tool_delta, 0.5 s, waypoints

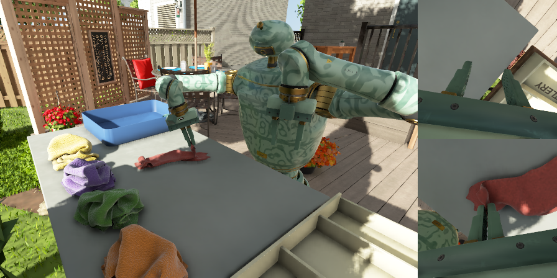R -63 367 830, 31 95 2, -95 31 -4, 4. L 208 260 591, 0 100 0, 86 0 -51, 50. Base. Camera 1232, 0 39 92, 100 -1 0

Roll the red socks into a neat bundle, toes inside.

R499536504512500500502 B500500500
